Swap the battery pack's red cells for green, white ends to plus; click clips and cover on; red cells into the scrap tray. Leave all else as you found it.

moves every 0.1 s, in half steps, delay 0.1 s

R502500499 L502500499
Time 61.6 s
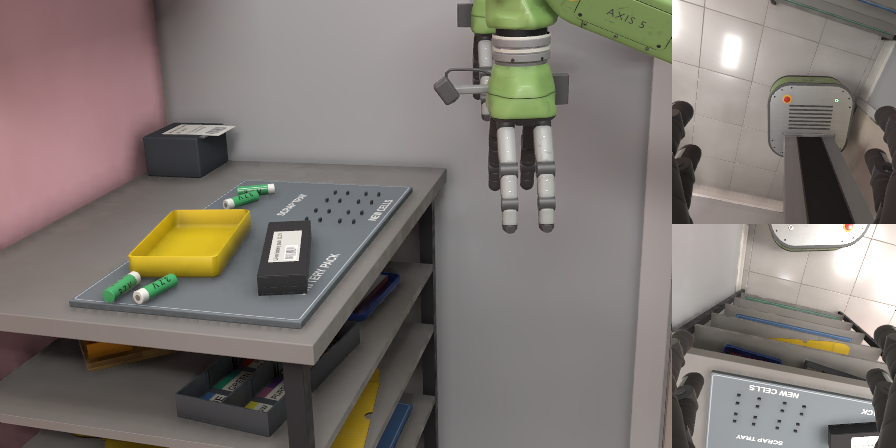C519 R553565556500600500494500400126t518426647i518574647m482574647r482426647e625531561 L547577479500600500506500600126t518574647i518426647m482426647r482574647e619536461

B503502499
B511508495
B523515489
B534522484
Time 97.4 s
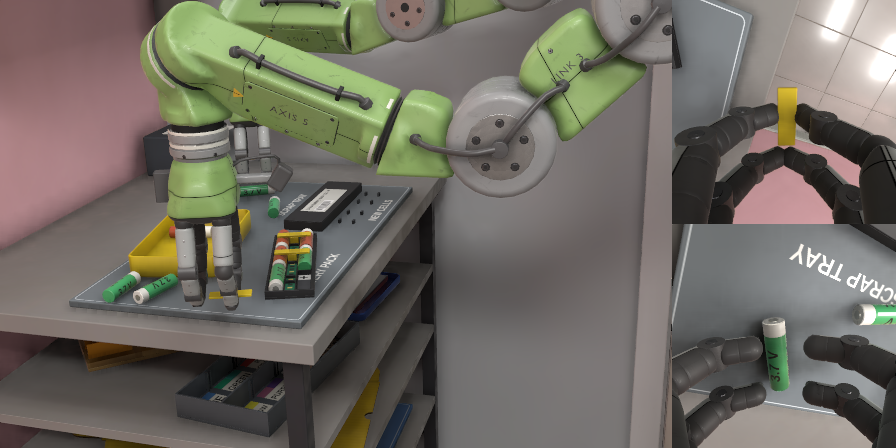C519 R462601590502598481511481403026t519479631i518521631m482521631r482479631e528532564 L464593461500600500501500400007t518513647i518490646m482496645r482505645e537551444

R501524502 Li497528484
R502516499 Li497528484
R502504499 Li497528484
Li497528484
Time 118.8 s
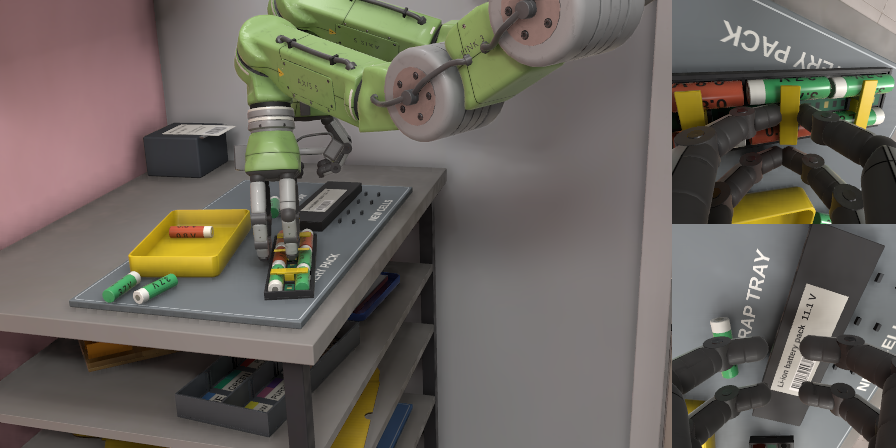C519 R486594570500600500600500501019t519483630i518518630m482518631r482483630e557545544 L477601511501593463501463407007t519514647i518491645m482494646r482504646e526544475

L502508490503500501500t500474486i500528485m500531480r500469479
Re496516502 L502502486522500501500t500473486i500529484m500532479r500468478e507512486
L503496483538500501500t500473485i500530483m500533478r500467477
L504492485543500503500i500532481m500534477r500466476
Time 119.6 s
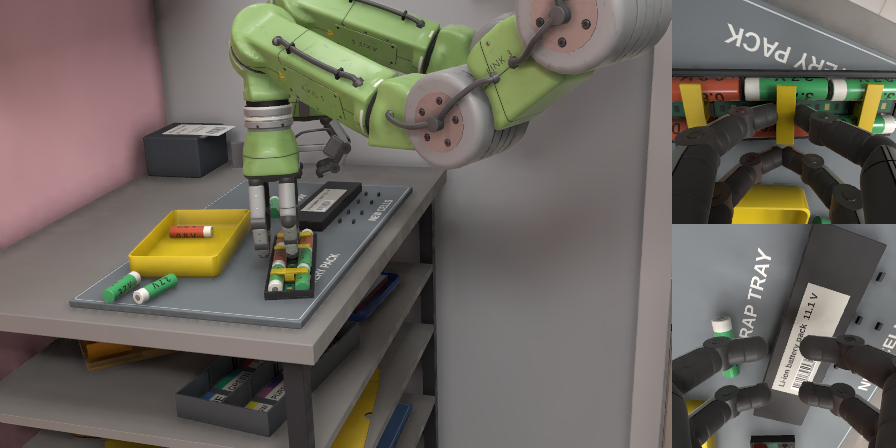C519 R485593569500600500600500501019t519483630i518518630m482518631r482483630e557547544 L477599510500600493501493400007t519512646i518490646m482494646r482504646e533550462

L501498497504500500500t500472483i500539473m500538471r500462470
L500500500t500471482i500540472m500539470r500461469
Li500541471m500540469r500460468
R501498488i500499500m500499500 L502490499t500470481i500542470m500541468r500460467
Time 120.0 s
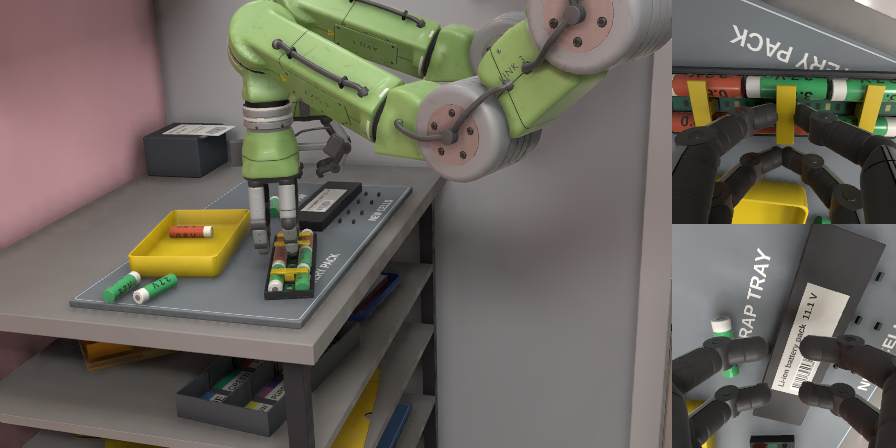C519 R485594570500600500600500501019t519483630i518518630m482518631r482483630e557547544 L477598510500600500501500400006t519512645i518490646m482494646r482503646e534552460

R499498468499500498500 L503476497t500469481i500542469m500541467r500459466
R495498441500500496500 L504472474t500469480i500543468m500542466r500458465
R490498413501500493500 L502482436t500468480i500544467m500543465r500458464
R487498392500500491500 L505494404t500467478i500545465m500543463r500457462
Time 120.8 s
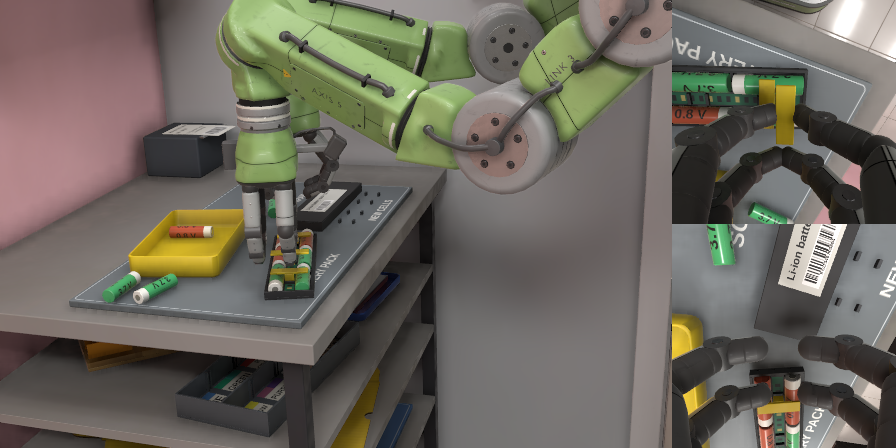C519 R481593536510600501600490502019t519483630i518517630m482517631r482483630e551541536 L478593483500600501501501400006t519511645i518490646m482494646r482503646e544552446

R487500381498500490500 L503500437t500465475i500548459m500546457r500454456
R488504400499502492500 L503500463t500464475i500549458m500547456r500453455
R491514430498502495500 L502500484
R495524460498500496500 Lt499463474i500550456m500548454r500452453
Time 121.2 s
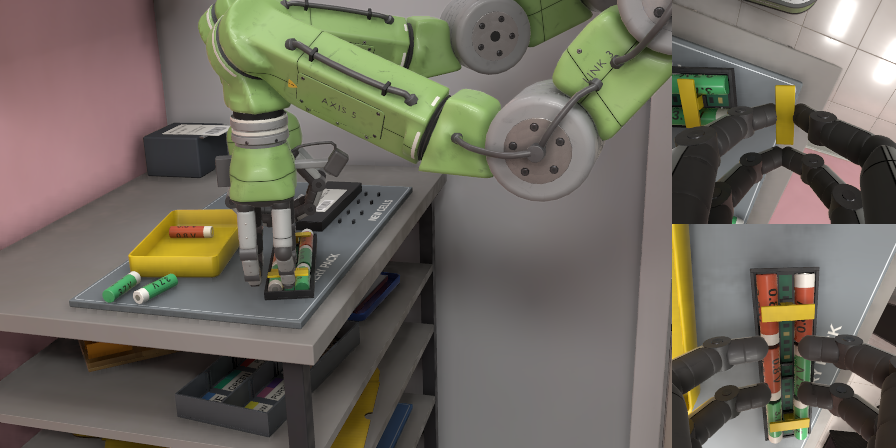C519 R479594513516599501599484501019t519483630i518517630m482517631r482483630e543538529 L479593472500600501501501400006t519511645i518490646m482495645r482503645e548552444

R499526483 Lt499463473i500550455m500548453r500452452
R502522495
hold
L503498501
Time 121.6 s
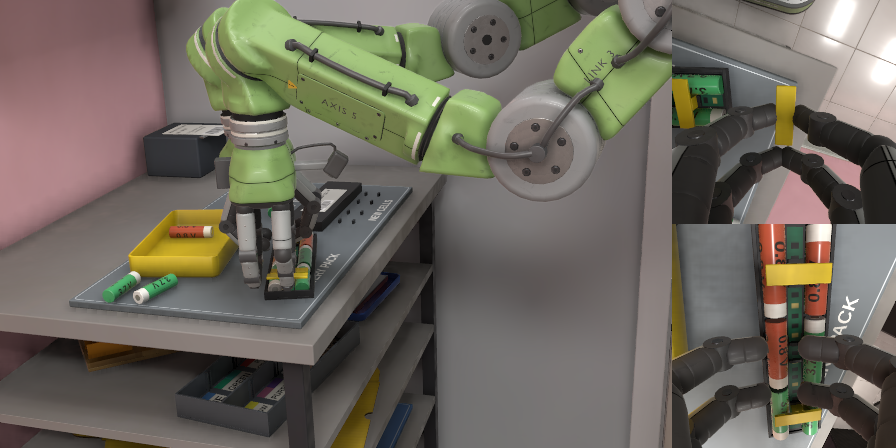C519 R478599509518598501598482501019t519483630i518517630m482517631r482483630e542539528 L478594471500600500501500400006t518511645i518490646m482495645r482503645e547552444

hold
hold
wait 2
L501498502
hold
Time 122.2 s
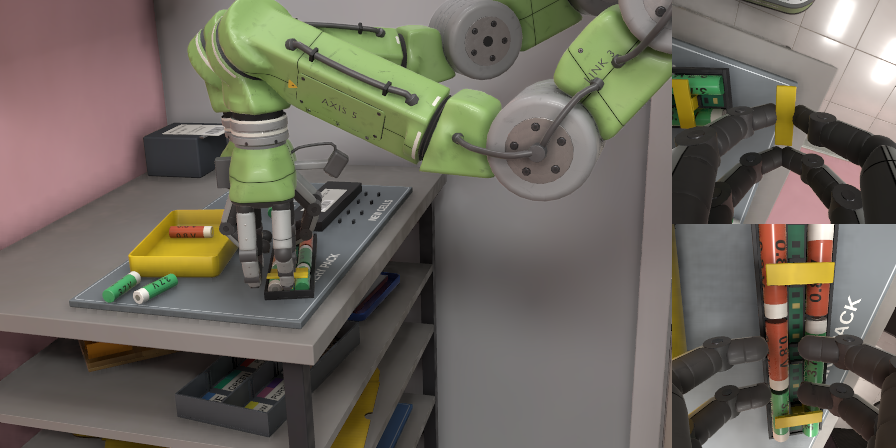C519 R478599510517598500598483501019t519483630i518517630m482517631r482483630e542539528 L478593471500600500501500400006t518511645i518489646m482495645r482503645e547552444

hold
L503500501
hold
R502500499 L503498501
R501508497
R498516496
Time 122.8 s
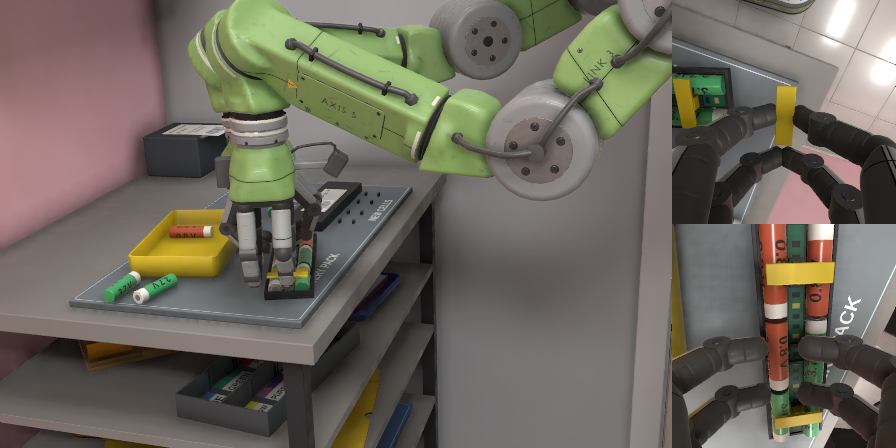C519 R478600509517598500598483501019t519483630i518517630m482517631r482483630e542539528 L478593472500600500501500400006t518511645i518489646m482495645r482503645e547552444

R498522496
R501524497
R503524501
R503520501t500502500i500497500m500497500r500502500
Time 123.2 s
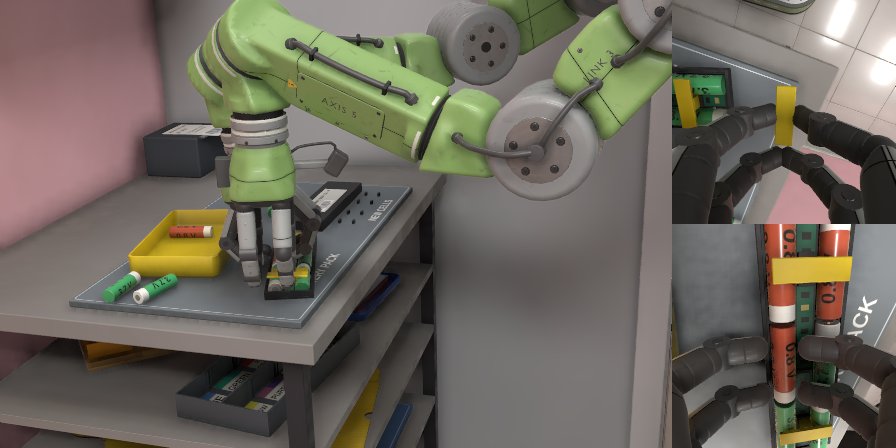C519 R478604509518598501598482501018t519483630i518517630m482517631r482483630e542541528 L478593472500600500501500400006t518511645i518489646m482495645r482503645e547552444

R504516500t500503501i500495500m500495500r500503501
Ri500500501m500499500
Rt500502502i500501500r500503502 Lt501463474i499551454
Rt500502502i500501500m500501500
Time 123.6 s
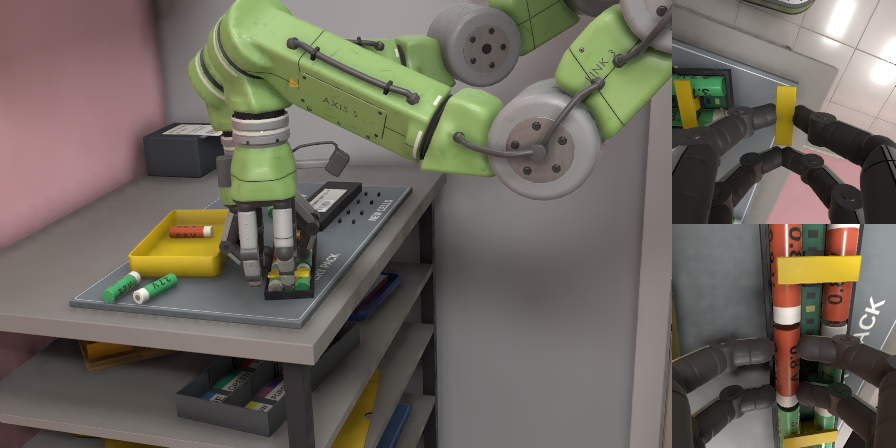C519 R477605509516599500599484501013t519487629i518516631m482516631r482487629e541542528 L479593472500600500501500400006t518511645i518490646m482495645r482503645e547552444

Rt500500501i500493497m500493497r500503500
hold
hold
Rt500500501i500493497r500502500
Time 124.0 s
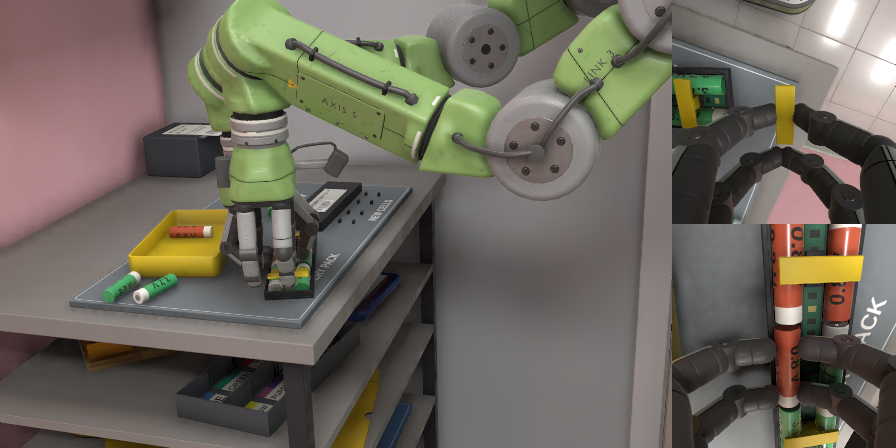C519 R477605509516599500599484501012t519488628i518516630m482516630r482488628e541542528 L479593472500600500501500400006t519511645i518490646m482495645r482503645e547552444

R507512501501500502500i500493497m500493497
R505510502500500504500t500501500i500492496m500492496r500504499
R505510502499500507500
R505510502499500507500t500502500i500491496m500490496r500506498
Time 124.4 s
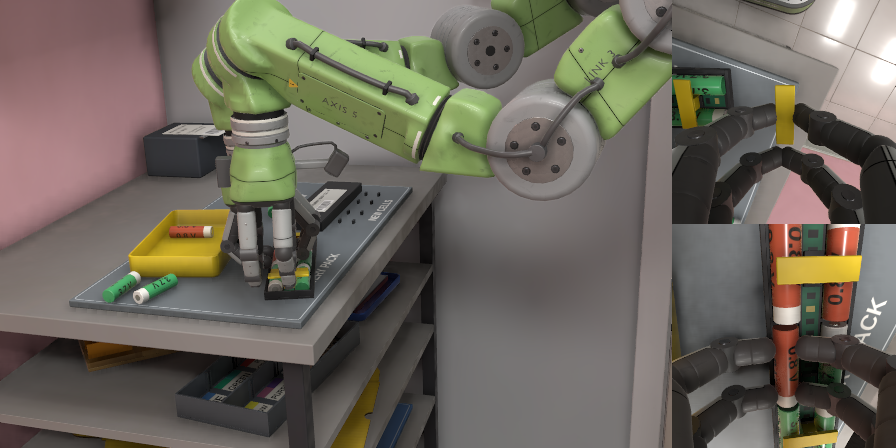C519 R477605509514599500599486501011t519488628i518515630m482515630r482488628e543542528 L479593472500600500501500400006t519511645i518490646m482495645r482503645e547552444

R504510500501500506500t500503499i500490495m500490495r500507497
R503510501501500508500t500504498m500490495r500508496
R503508501500500509500i500489495m500489495r500509495
R503508501500500509500t500505497m500489495r500510494
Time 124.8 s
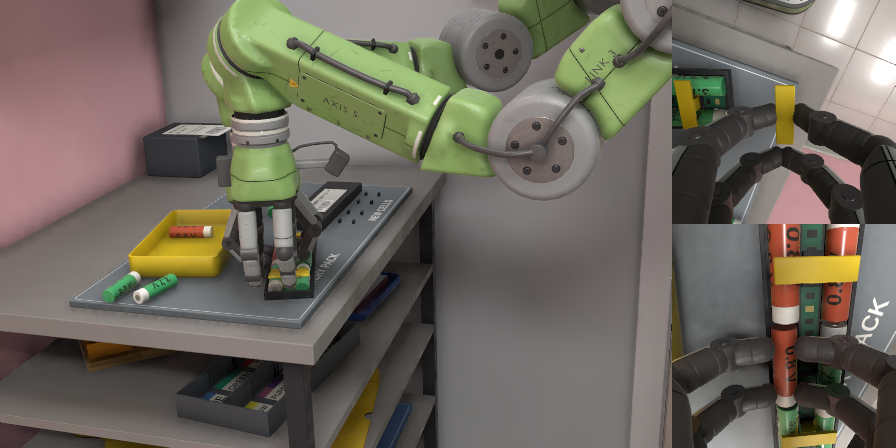C519 R477605509510600500600490501011t519487629i518514629m482514630r482487630e545543528 L479593472500600500501500400006t519511645i518490646m482495645r482503645e547552444

R501508502500500509500t500506496i500488494m500488494r500511493
R503508501500500511500m500487494r500512493
R503508501500500511500t500507495i500487493m500487493r500513492
R501508502500500509500t500505496i500490495m500489495r500510494
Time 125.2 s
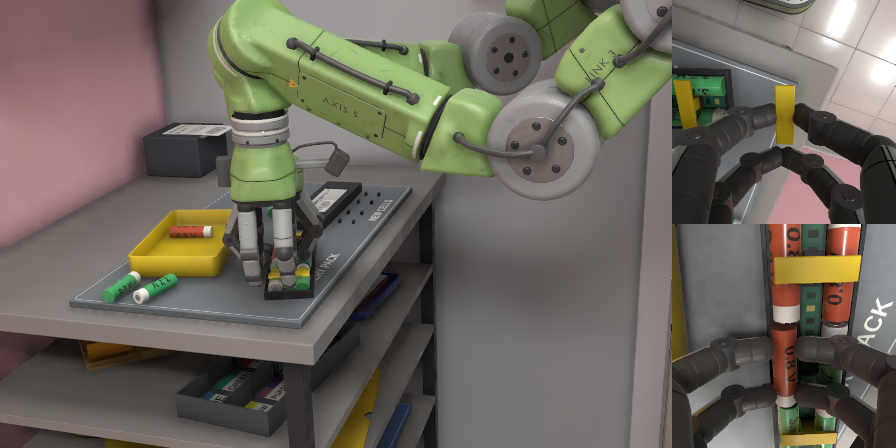C519 R477604509504600500600496501011t519487629i518514629m482514630r482487630e548545529 L479593472500600500501500400006t519511645i518490646m482495645r482503645e547552444

Rt500502499i500496499m500496499r500504498
R503512501501500502500t500499500i500501500m500501500r500499500
R504514500500500485500
R505516502500502470500t500502500i500497499m500497499r500503499
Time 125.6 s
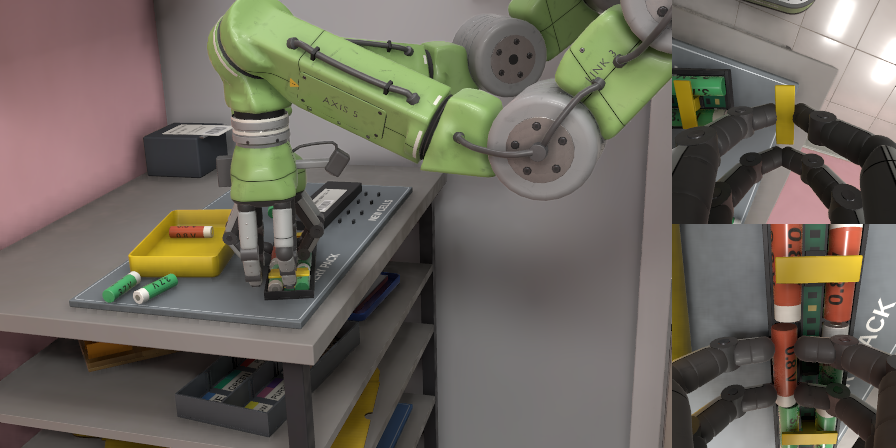C519 R477604509503600500600497502012t519487629i518514629m482514629r482487630e549545529 L479593472500600500501500400006t519511645i518490646m482495645r482503645e547552444

R505514502500502476500t500509496i500487494m500486494r500514493
Rt500508497m500487494r500513494
R507508501501500502500i500485493m500485492
R507506501501500506500t500507497i500484491m500483491
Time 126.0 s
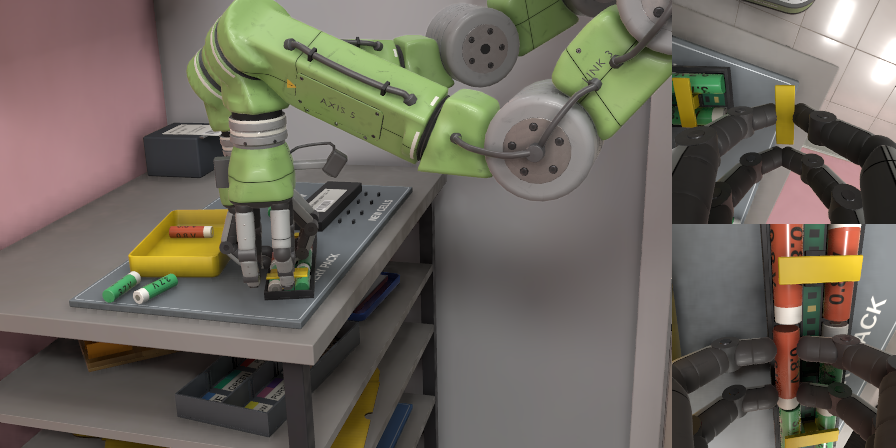C519 R477605509516599500599484501011t519488628i518515630m482515630r482488628e541542528 L478593472500600500501500400006t519511645i518490646m482495645r482503645e547552444

R507506501501500506500t500508497i500483491r500513494
R505506502501500506500t500509496i500483490m500483490r500514493
R504506500501500506500t500510495i500483490m500482490r500515492
R504506500501500506500i500482489m500482489r500516491
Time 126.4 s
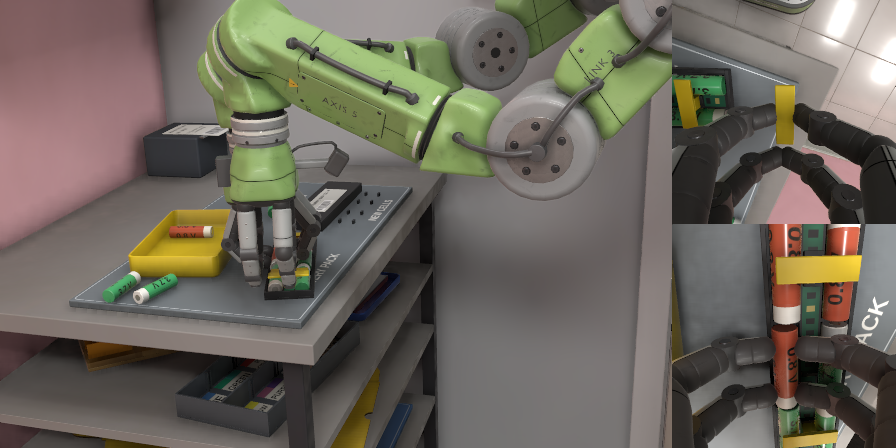C519 R477605509511599500599489501011t519488630i518515630m482515630r482487630e544543528 L479593472500600500501500400006t519511645i518490646m482495645r482503645e547552444

R503506501499500507500t500511493m500481488r500517489
R503506501500500509500t500512493i500481488m500481488r500518489
R503506501500500509500t500512492m500480487r500519488
R503504501500500509500t500513492i500480487r500520487
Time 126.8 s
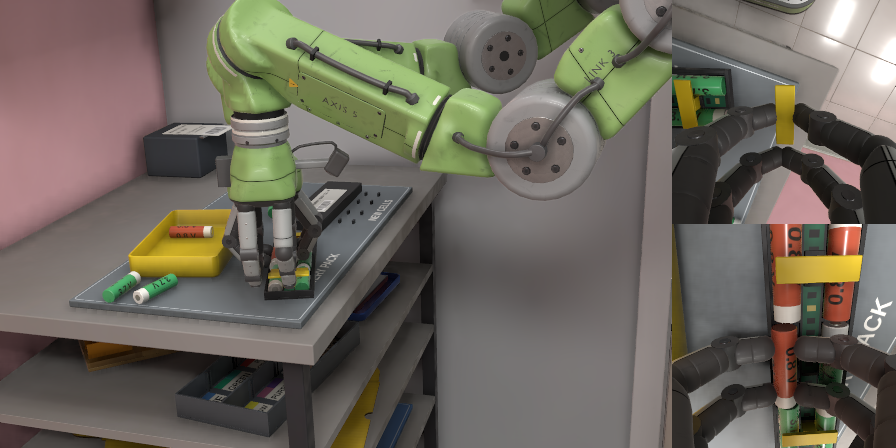C519 R477604509506600500600494501011t519487630i518514630m482514630r482487630e547544529 L479593472500600500501500400006t519511645i518490646m482495645r482503645e547552444

R503506501500500509500t500513491i500479486m500479486
R503504501501500508500
R505496502501502506500
R510484502
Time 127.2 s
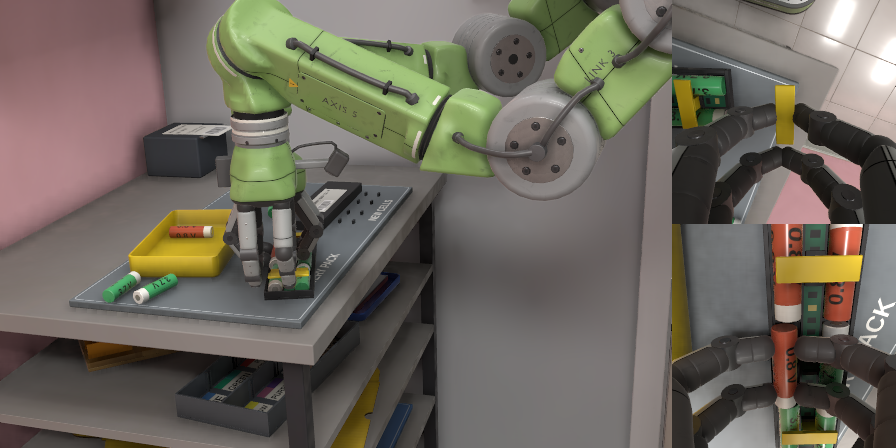C519 R477604509502600500600498501011t519487630i518514629m482514630r482487630e549545529 L479593472500600500501500400006t519511645i518490646m482495645r482503645e547552444

R510468502 Lt499464475i500551453
R511458500
R522470499
R532486499
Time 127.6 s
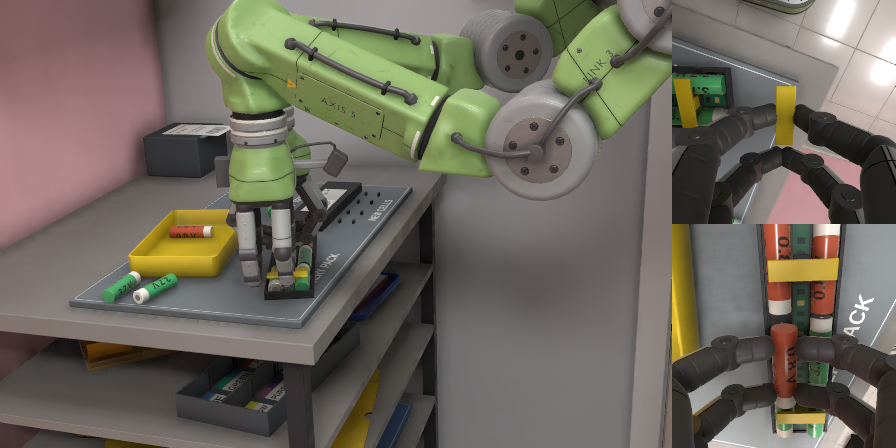C519 R479598509500600500600500501011t519487630i518514629m482514630r482487630e552544530 L478593472500600500501500400006t518511645i518490646m482495645r482503645e547552444

R524496500
hold
hold
hold
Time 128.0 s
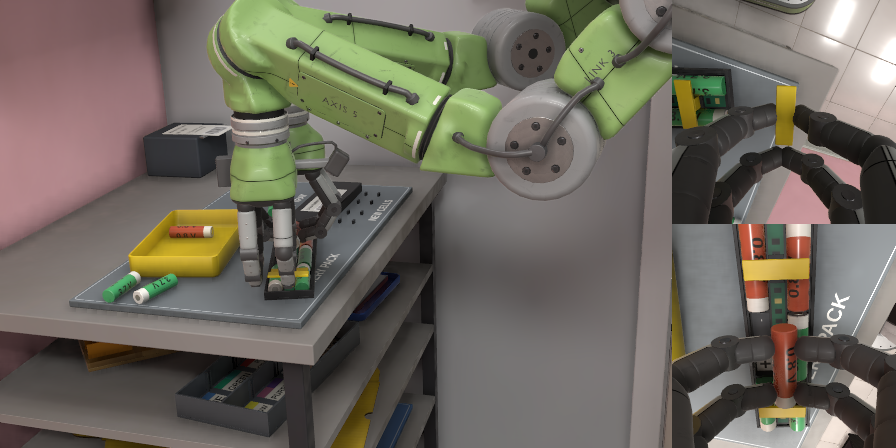C519 R482597509500600500600500501011t519487630i518514629m482514630r482487630e555544530 L478593472500600500501500400006t518511645i518490646m482495645r482503645e547552444

hold
hold
R501490502501502502500t499513491i500480487m500479487
R498484505501510502500
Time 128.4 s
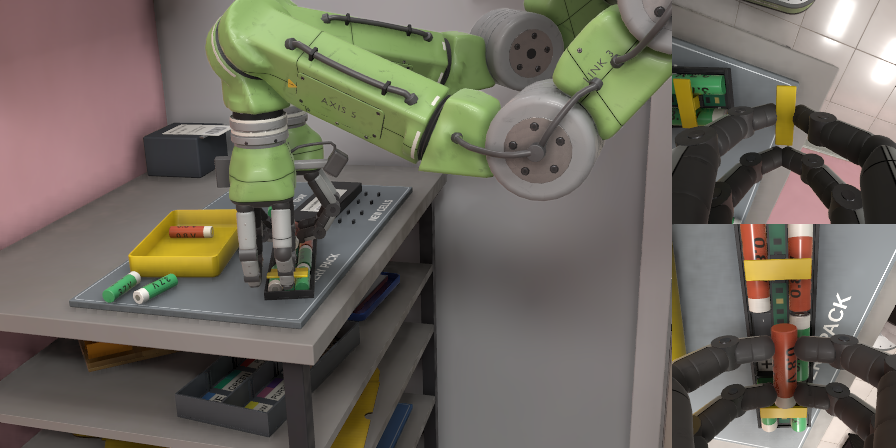C519 R482597509501600500600499501011t519487630i518514629m482514630r482487630e555544530 L478593472500600500501500400006t518511645i518490646m482495645r482503645e547552444

R484484514504530500500
R472490521509548500500
R461492526510558502500e463490495 Le498498501
R460496529510562502500e461490496
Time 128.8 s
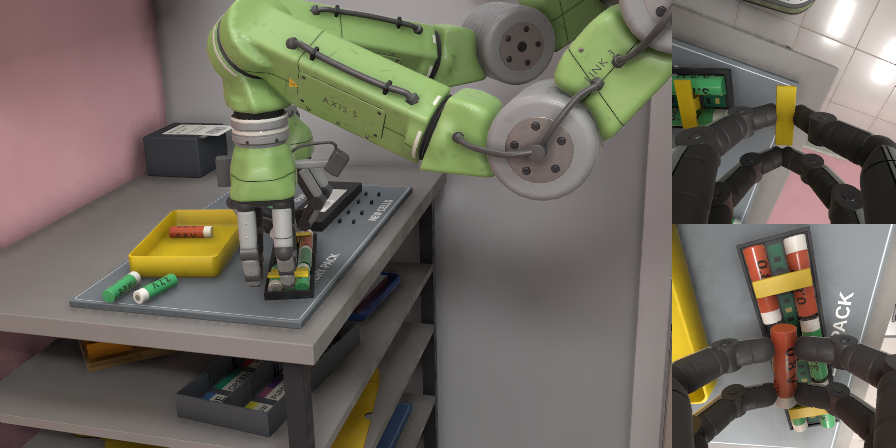C519 R478594512500600504597501476011t518487630i518514630m482514630r482487630e552542530 L478593472500600500501500400006t518511645i518490646m482495645r482503645e547552444

R461498530511566504500e461486496
R463498530513566505500e461482496
R463498530512566508500e461484496
R460498529512566508500e459484496
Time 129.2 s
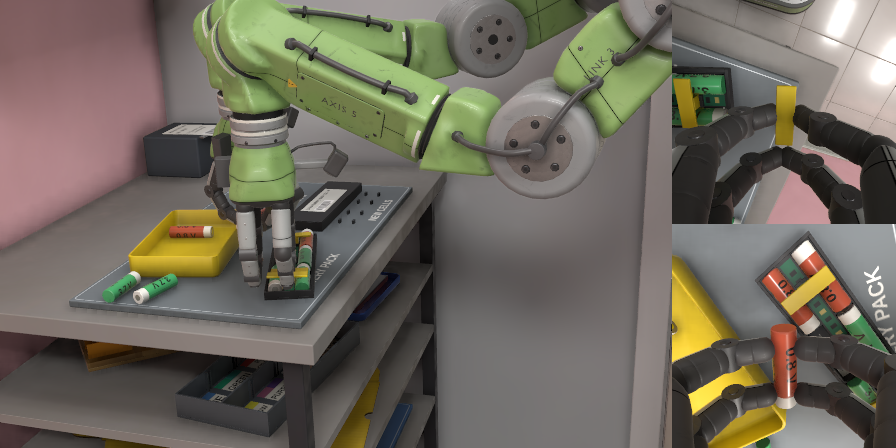C519 R469594519502599512575507434011t518487630i518514630m482514630r482487630e544539529 L478593472500600500501500400006t518511645i518490646m482495645r482503645e547551444

R460500529513564510500
R460498529512564512500
R459502531512564512500i500480488m500480487r500519488
R457506532512564512500
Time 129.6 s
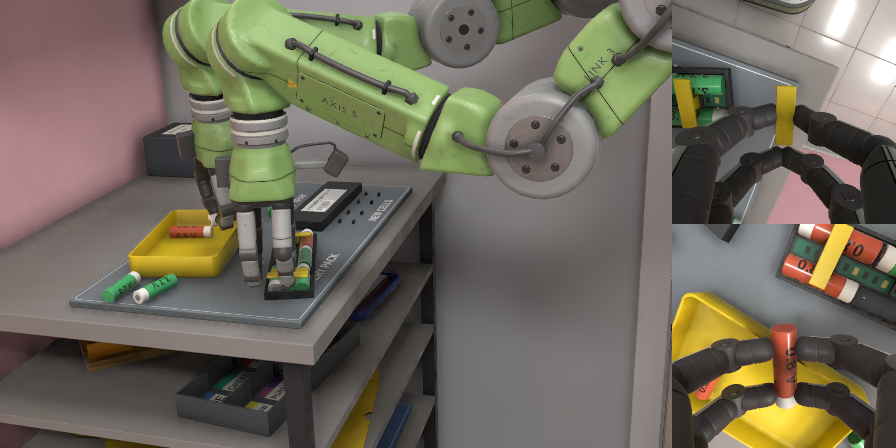C519 R460594525502598519536517408011t518487630i518514630m482514630r482487630e536535528 L478593472500600500501500400006t518511645i518490646m482495645r482503645e547552444

R464512527511560515500
R472520521511552515500
R484524514509538511500
R492520508505522506500
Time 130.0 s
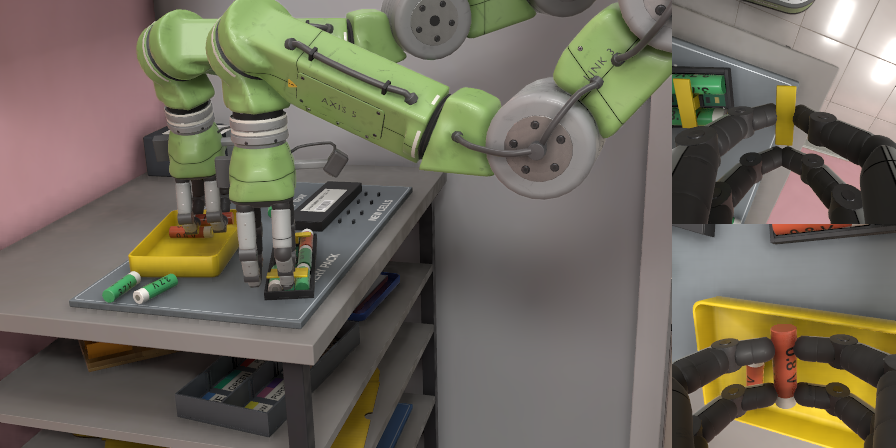C519 R453598531504596526495527404011t518487630i518514630m482514630r482487630e527532528 L478593472500600500501500400006t518511645i518490646m482495645r482503645e547552444

R497518503
R499518503i500481488r500518489
R499518503
R501518502t500510494i500485492m500485491r500514492
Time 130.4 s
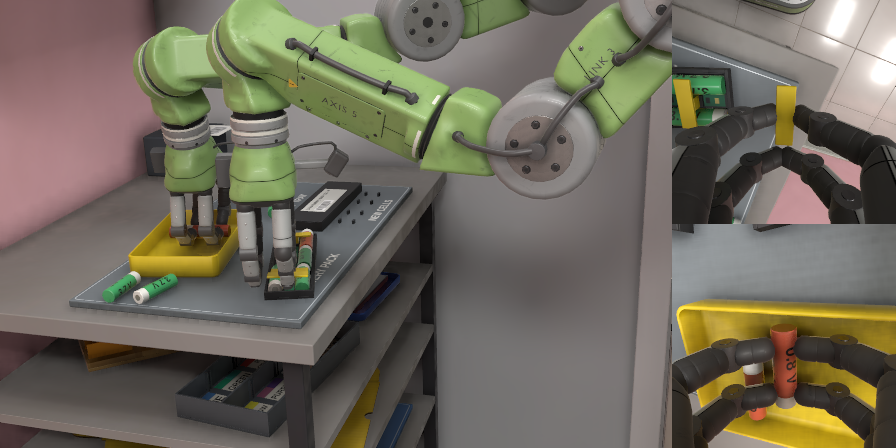C519 R452602531504596527488528405011t518487630i518514630m482514630r482487630e525533528 L478593472500600500501500400006t518511645i518490646m482495645r482503645e547552444

Rt500503498i500495498m500494498r500505498
Rt500499500i500501500m500501500r500499500
Rt500498500
Rt500498500i500502500m500502500r500498500 Li500551452
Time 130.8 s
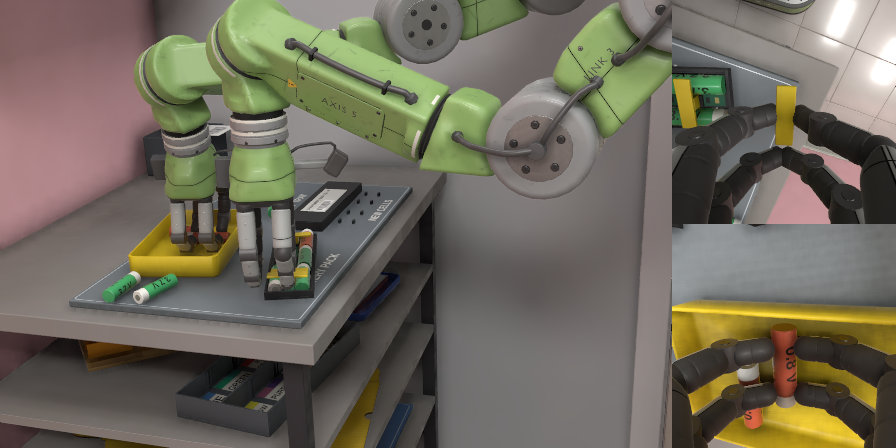C519 R451604532503596527488528405011t518487630i518514630m482514630r482487630e525533528 L478593472500600500501500400006t518511645i518490646m482495645r482503645e547552444

Rt500497500i500503500m500503500r500497500
Ri500501500m500501500
Ri500501500m500501500r500498500
hold
hold
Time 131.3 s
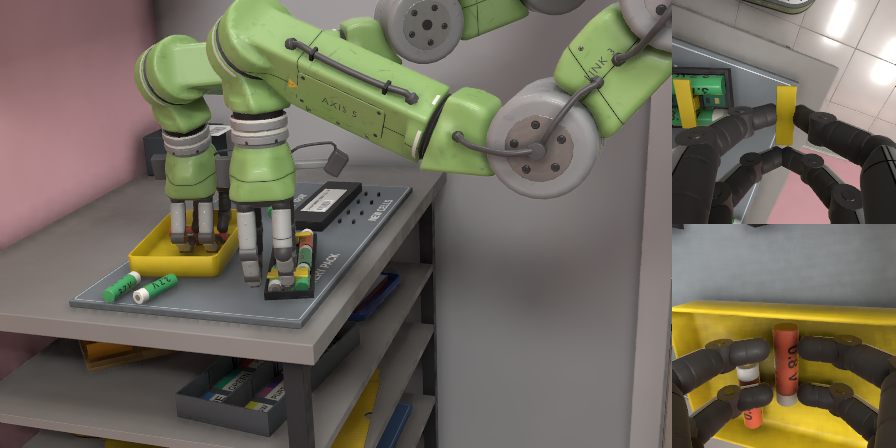C519 R451604532503596527488528405017t518484630i518517630m482517630r482484630e525533528 L478593472500600500501500400006t518511645i518490646m482495645r482503645e547552444

R503482501
R503466501500504500500t501497500i500503500m500503500r500497500
R506462508497512503500t501496500i500504500m500504500r500495500
R513470518495524504500r500496500
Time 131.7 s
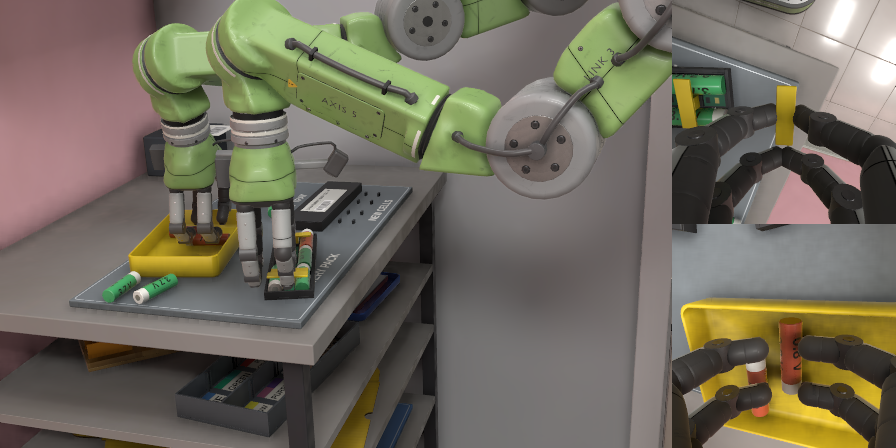C519 R452600532504596527486527405020t518482630i518518630m482518630r482482630e525532528 L478593472500600500501500400006t518511645i518490646m482495645r482503645e547552444

R522482539495538504500
R529490555494550505500
R533498560494556505500
R532498558494558505500
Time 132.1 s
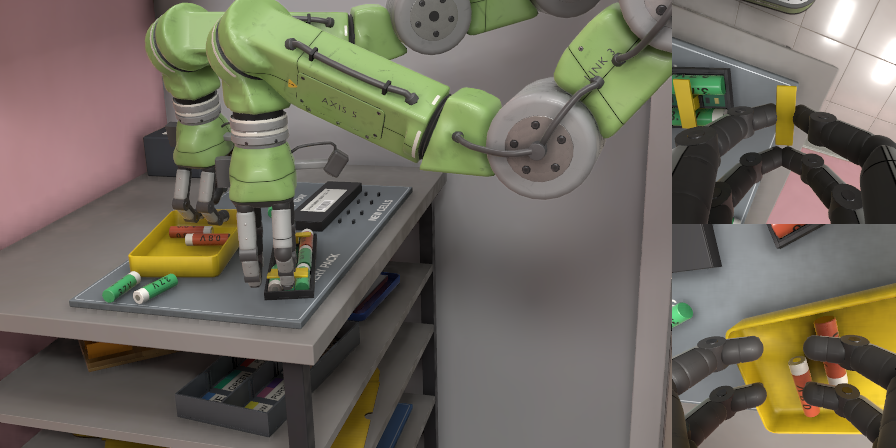C519 R456597540507597521458522412025t519480630i518520630m482521630r482479630e528531532 L478593472500600500501500400006t518511645i518490646m482495645r482503645e547552444

R532500556495558502500
R532500556495558502500
R532498556496556502500
R532498556497556499500
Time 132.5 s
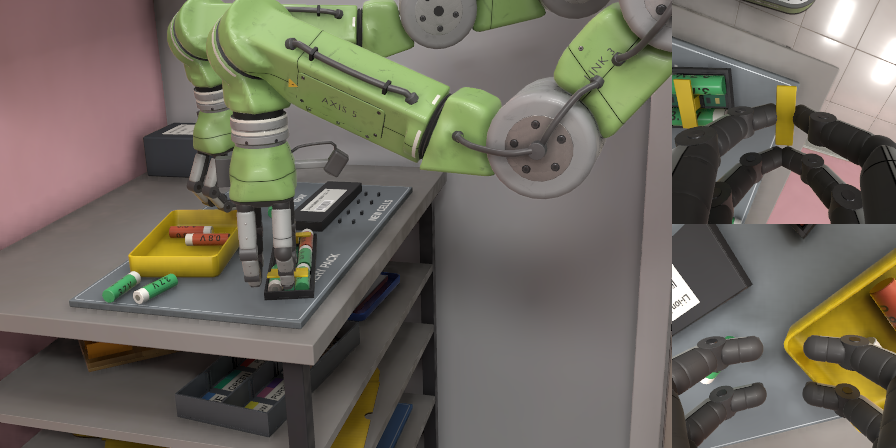C519 R463597552512598513425517436025t519480630i518521630m482521630r482479630e532531539 L478593472500600500501500400006t518511645i518490646m482495645r482503645e547552444

R532500556497558499500e504494529
R529500555499558498500e504494529
R528504549498552496500e501496526
R523506542498542496500
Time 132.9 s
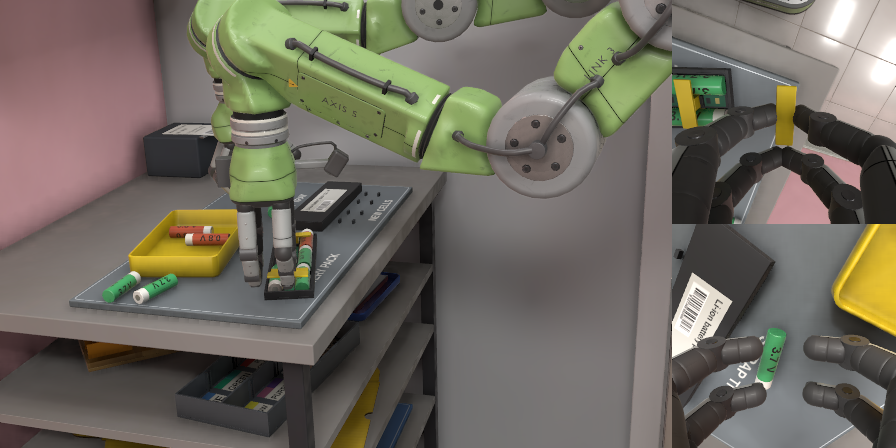C519 R469597563517598506406517472025t519480630i518521630m482521630r482479630e534529544 L478593472500600500501500400006t518511645i518490646m482495645r482503645e547551444

R516512526499526498500
R508514512502512499500 Lt501464476i499551452
Li499551452
Li499551452
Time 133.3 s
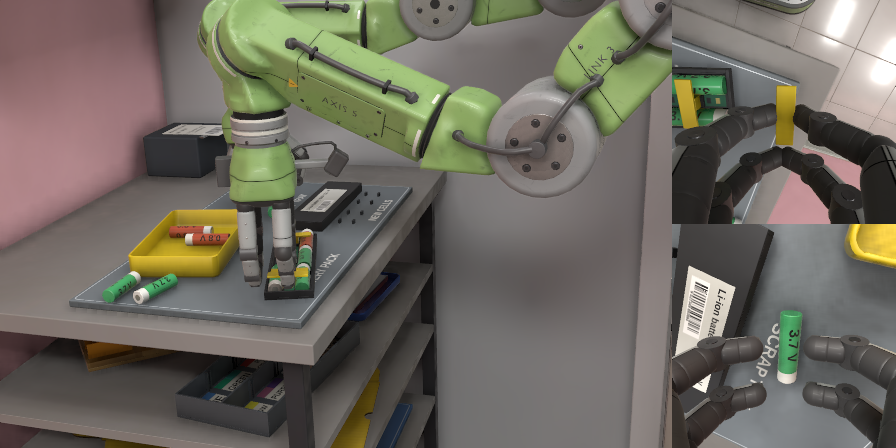C519 R471600568519598502402519489025t519480630i518521630m482521630r482479630e534529548 L478593472500600500501500400006t519511645i518490646m482495645r482503645e547551444

Li499551452
Li499550452
R502500499
R503510501500504500500
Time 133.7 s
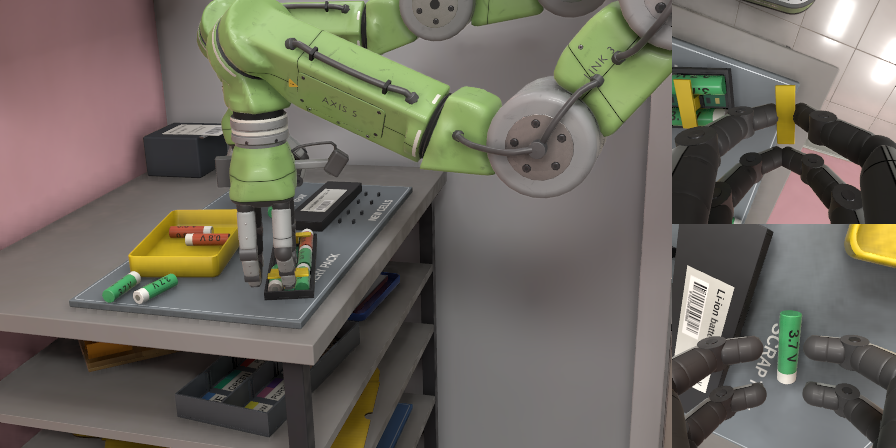C519 R471600568519598502402519488025t519480630i518521630m482521630r482479630e534529548 L478593472500600500501500400006t519512645i518490645m482495645r482503645e548551444

R503522501500510500500
R504526500500512500500
R504524500500510500500
R503514501
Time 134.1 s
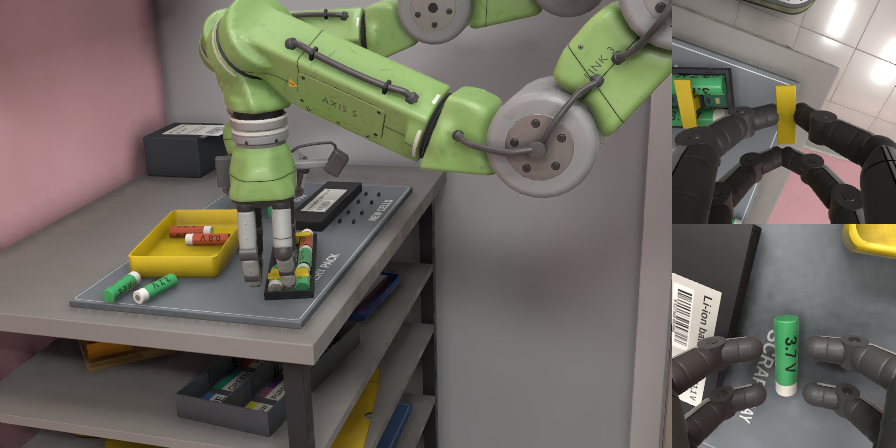C519 R472604568519598501402519495025t519480630i518521630m482521630r482479630e534531548 L478593472500600500501500400006t519512645i518490645m482495645r482503645e547551444

hold
hold
Rt500504500i500498500m500498500r500503500
Rt500506500i500496500m500495500r500505500
hold
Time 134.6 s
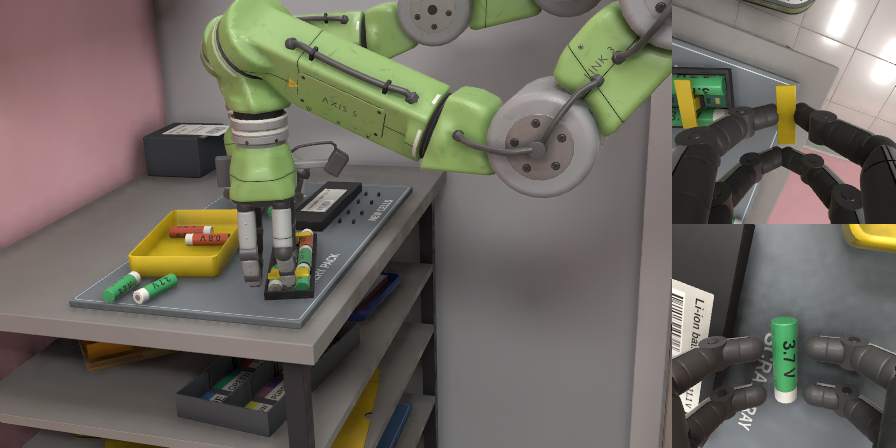C519 R472606569519598501402519496020t519483630i518519630m482519630r482481630e533531548 L478593472500600500501500400006t520512645i518490645m482495645r482503645e548551444

Ri500496500m500495500r500505500
Rt500502500i500496500m500495500r500505500
Ri500496500m500495500r500505500
Rt500503500i500496500m500495500r500505500 Lt499463475
